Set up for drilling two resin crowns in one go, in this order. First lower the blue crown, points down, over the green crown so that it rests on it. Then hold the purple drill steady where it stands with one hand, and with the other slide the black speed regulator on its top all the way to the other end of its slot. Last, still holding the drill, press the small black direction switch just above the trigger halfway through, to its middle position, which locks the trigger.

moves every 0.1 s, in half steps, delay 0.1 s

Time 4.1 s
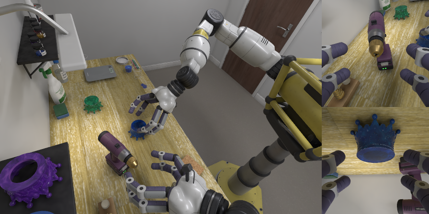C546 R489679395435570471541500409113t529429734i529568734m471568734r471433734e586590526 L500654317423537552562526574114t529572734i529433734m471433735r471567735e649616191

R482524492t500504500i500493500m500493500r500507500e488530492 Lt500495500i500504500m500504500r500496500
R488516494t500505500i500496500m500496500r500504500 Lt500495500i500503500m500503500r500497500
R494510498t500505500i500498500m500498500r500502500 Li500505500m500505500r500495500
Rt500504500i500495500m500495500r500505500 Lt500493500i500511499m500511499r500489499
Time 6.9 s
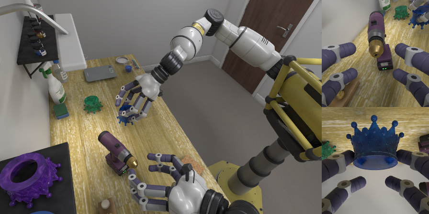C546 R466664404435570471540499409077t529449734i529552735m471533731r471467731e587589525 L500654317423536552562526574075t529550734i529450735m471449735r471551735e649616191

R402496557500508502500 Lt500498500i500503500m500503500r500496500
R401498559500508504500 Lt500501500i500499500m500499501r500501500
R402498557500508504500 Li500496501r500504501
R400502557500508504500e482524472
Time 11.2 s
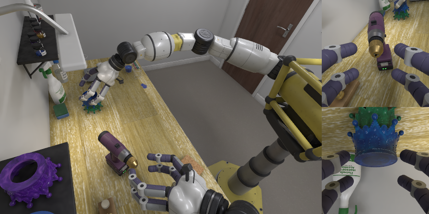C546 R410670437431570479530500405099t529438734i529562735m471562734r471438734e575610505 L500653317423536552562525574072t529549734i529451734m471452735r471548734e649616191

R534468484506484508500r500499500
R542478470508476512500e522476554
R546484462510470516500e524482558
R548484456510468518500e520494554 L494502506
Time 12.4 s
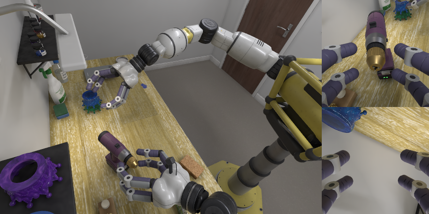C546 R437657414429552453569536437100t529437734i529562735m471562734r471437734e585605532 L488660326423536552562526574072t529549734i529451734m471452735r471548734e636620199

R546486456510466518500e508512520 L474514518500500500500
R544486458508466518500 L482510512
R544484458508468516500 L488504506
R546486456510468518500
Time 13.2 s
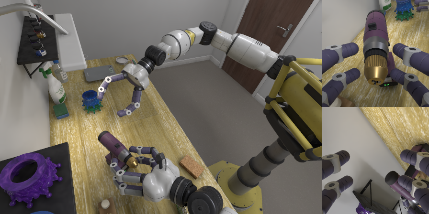C546 R457650395443545431575563479100t529437734i529562735m471562734r471437734e587612538 L481663330423536552562526574062t529544734i529457734m471457735r471543735e630621204

R544484456510468518500 Lt500499500i500501500m500501500r500499500
R544484454510468518500 Lt500493498i500510497m500510497r500490497
R542486456510468518500 Lt500485495i500523492m500522492r500478492
R544486454510466518500 Lt500474491i500536486m500536486r500464486
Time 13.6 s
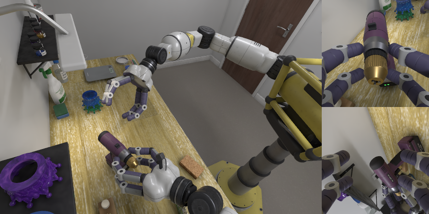C546 R466646386453544423567574501100t529437734i529562735m471562734r471437734e586618537 L481663330423536552562526574045t529536734i529465734m471466734r471534734e630622204

R544484454510466518500 Lt500475491i500536486
R546484452510466518500 Lt500473491i500537486m500517494r500483494
R544484452510468518500 Lt500474491m500513495r500487495
R544484452510468518500 Li500536487m500512496r500488496
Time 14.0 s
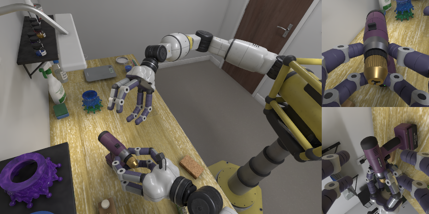C546 R476643377466545417554581522100t529437734i529562735m471562734r471437734e584623532 L481663330423536552562526574040t529533734i529468733m471490726r471510726e630621204

R542484452510468518500 Lt500477492i500533488m500510496r500491496
R542484454510470516500 Lt500479493i500530489m500507497r500494497
R540484458510472516500 Lt500481494i500528491m500504499r500496499
R528486470508480512500 Lt500482494i500526491m500503499r500498499
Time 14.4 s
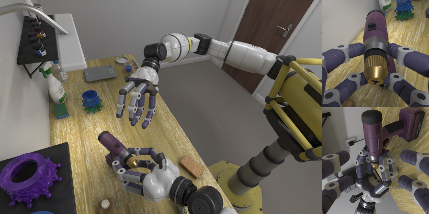C546 R486640367479548415535585539100t529437734i529562735m471562734r471437734e580624525 L481663330423536552562526574041t529533734i529467734m471490727r471511727e630621204

R518492480504486508500 Lt500483495i500524493m500501500r500498500
R508496490 Lt500484495i500523493m500501500r500499500
Li500522493m500499500r500501500
Lt500485495i500521493m500499500r500501500
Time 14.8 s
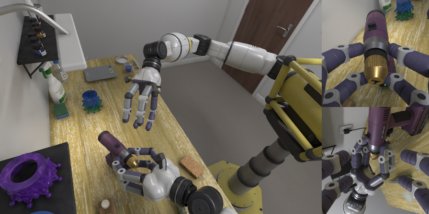C546 R491638362485550415525585546100t529437734i529562735m471562734r471437734e579624521 L481663330423536552562526574041t529534734i529467734m471489728r471512728e630622204

Lt500486496i500519494m500498501r500502501
Rt500501500
Rt500520505i500493504m500493504r500507504
Rt500555506i500478511m500479511r500521511
Rt500587496i500467513m500462513r500538513
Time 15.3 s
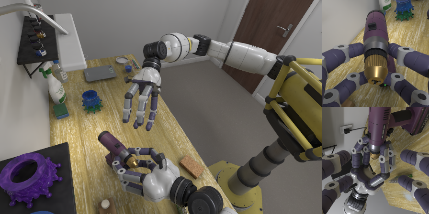C546 R491638362485550415525586545094t529442736i529562736m471562735r471438735e579624521 L481663330423536552562526574041t529534734i529467734m471487729r471514729e630622204

Rt500601472i500460509m500461509r500539509
Rt500572469m500473503r500527503
Rt500540476m500487500r500513500
Rt500524483i500484499m500492499r500508499
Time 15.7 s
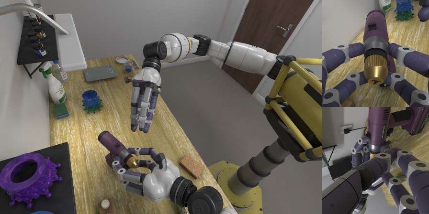C546 R491638362485550415525585545000t530531733i529548752m471523749r471477749e579624521 L481663330423536552562526574041t529534734i529467734m471487729r471514729e630622204

Rt497516488i500471494m500491495r500509495
Rt488500496i500463475m500488477r500512477
Rt480478502i500465445m500493448r500507448
Rt475469501i500473430m500506435r500494435
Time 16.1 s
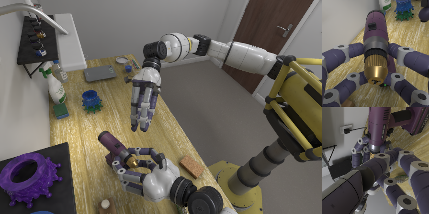C546 R491638362485550415525586545000t527531732i529545749m471511742r471489742e579624521 L481663330423536552562526574041t529534734i529467734m471487729r471514729e630622204

Rt484472503i500478443m500508448r500492448
Rt492484500i500502475m500506478r500494478
Rt496494500i500505495m500505495r500496491
Ri500501494m500502496
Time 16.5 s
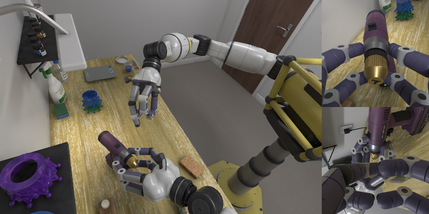C546 R491638362485550415525586545000t503501733i529519681m471516677r471483677e579624521 L481663330423536552562526574041t529534734i529467734m471487729r471514729e630622204

Rt499501501i500499493 Lm500499500r500501500
R496502492i500498495 Lt500487496i500518495m500498500r500502500
R490502482 Li500517495
R480504464i500499499
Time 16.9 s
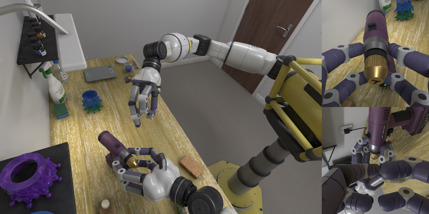C546 R491638362485550415525586545000t500499734i529520674m471518673r471482673e578624521 L481663330423536552562526574041t529534734i529467734m471486729r471514729e630622204

R472506452e480490444 Lt500486496i500519494m500501500r500499500
R468508444502500500500t500501500 Lt500485495i500521493m500503499r500497499
R467506440i500499499 Lt500484495i500522493m500504499r500496499
R466506442 Li500521493m500502499r500498499
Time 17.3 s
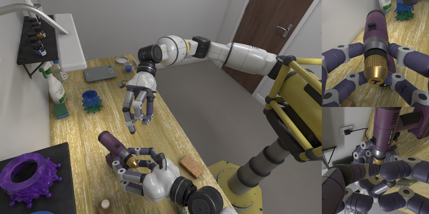C546 R485639353486550415525585546000t500499734i529519674m471518673r471482673e575623510 L481663330423536552562526574041t529534734i529467734m471486729r471514729e630622204

R468508446 Lt500485496
R472512458 Lt500486495i500519494m500498500r500501500
R476516466 Lt500487496m500498501r500502501
R482518480 Li500518495m500497501r500503501
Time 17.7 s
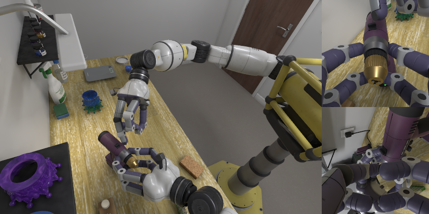C546 R479641342487551415525585547000t500500734i529518673m471518673r471482673e572623495 L481663330423536552562526574041t529534735i529467734m471488728r471513728e630622204

R488520486 Lm500499501r500502501
R492518496
R496516502
R494512506
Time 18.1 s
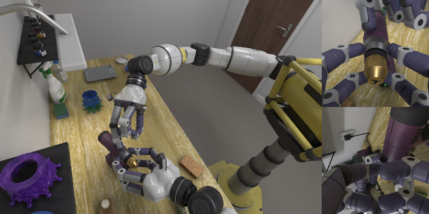C546 R476645339486551415525585546000t500500734i529518673m471518673r471482673e571625491 L481663330423536552562526574041t529534735i529467734m471485729r471515729e630622204

R492506508
R490502508
R490502508
R488502510t500501500
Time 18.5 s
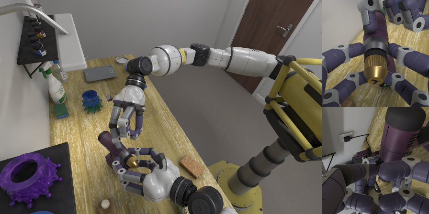C546 R475646340485550415525585546000t500499734i529518673m471518673r471482673e571626491 L482663330423536552562526574041t529534735i529467735m471486729r471515729e630622204

R488502510t501502500
R486502510500500500500t501503500
R486504512 Lt500488496i500517494m500499500r500501500
R486504510t502504499
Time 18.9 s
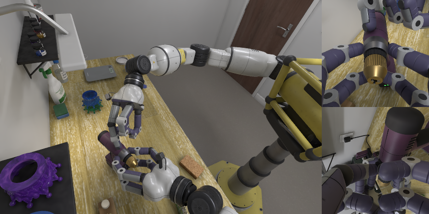C546 R474646341486550415525585546000t499498736i529518673m471518673r471482673e571626491 L481662331423536552562526574042t529533734i529467735m471486729r471515729e630622205

R492504506t502504499 Li500517495
R494502502 Lt500487496i500518494
Rt502504499 Li500520494m500502500r500498500
Rt502505498 Lm500502499r500498499
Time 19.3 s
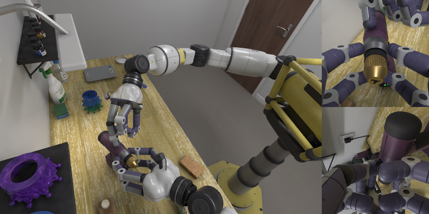C546 R472646342486550415525585546000t499499735i529518673m471518673r471482673e571626490 L481663330423536552562526574041t529534734i529467735m471485730r471516729e630622204

R496504504
Li500519494m500499500r500501500
R498502504
R502498504
R510492508
R518486516 Lm500501500r500499500
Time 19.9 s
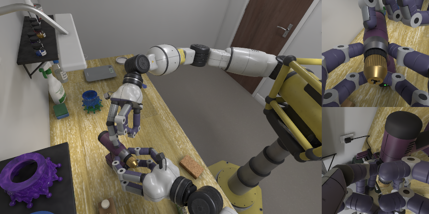C546 R473646342486550415525585546000t500500735i529518673m471518673r471482673e571626491 L481663330423536552562526574041t529534734i529467735m471486729r471515729e630622204

R528492530496504500500
R532504540492506502500
R534526546486510504500t499498501
R530540544480514504500t499497501 L498500502
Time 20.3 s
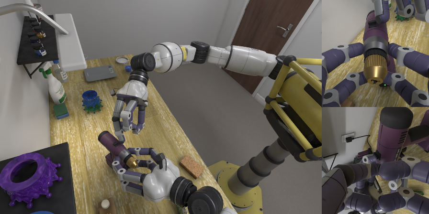C546 R477644347482548414526586543000t501503733i529518673m471518673r471482673e573627502 L481663330423536552562526574041t529534734i529467735m471486729r471514729e630622204

R526554534474516504500 Li500518494m500499500r500501500
R518564522474516506500
R510568508476514508500e526568550 Lt500488496m500498500
R502556498478512506500 Lm500499500
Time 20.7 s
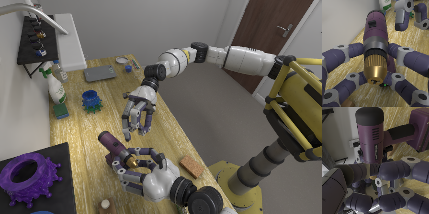C546 R482654354470534411527593526000t500500735i529518673m471518673r471482673e579638521 L481663330423536552562526574041t529534734i529467734m471486729r471515729e630622204

R496546492486508504500 L498500500t500487496i500520494m500501500r500499500
R492530488492504502500 Lt500485495i500521493m500503499r500498499
R490512486 Lr500497499
R490506486
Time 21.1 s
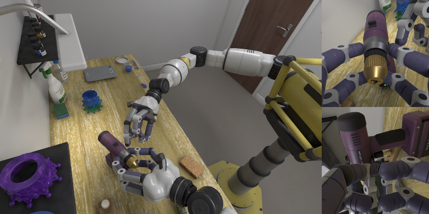C546 R481662353463523410524596514000t500500735i529518673m471518673r471482673e581648524 L481663330423536552562526574041t529534734i529467734m471486729r471514729e630622204

R490500490500502500500 Lt500486495i500520494r500499500
R494500492 Lm500499501r500501501
L500500502
Lt500487496i500519494
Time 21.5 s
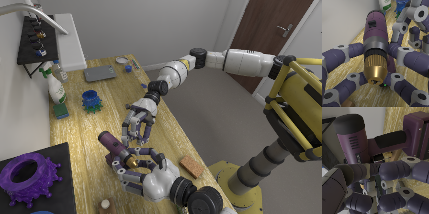C546 R479663350462522410525596514000t500501734i529518673m471518673r471482673e580648521 L481663330423536552562526574041t529534734i529467734m471487728r471513728e630622204

Rt500499501 Lm500499500r500501500
Li500518494
Rt500498501 Lm500499500r500502500
R498502498
R496502496 Li500520494m500501500r500499500
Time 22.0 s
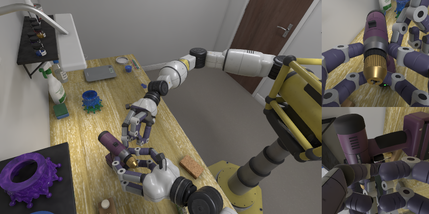C546 R479663350462523410525596514000t500501734i529518673m471518673r471482673e580648521 L481663330423536552562526574041t529533734i529467734m471486729r471515729e630622204

R496502494t500497501 Lt500486495i500521493m500502499r500498499
R496500494 Li500522493r500497499
Li500521493
R498500498500502500500t500499500 Lt500486496r500499500
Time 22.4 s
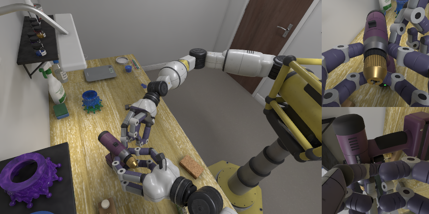C546 R479663349462523410525596514000t500500735i529518673m471518673r471482673e580648520 L481663330423536552562526574041t529533734i529467734m471487728r471513728e630622204

hold
R500500500
Lt500490497i500516495
R502500504t500499501 Lt500497499i500505499
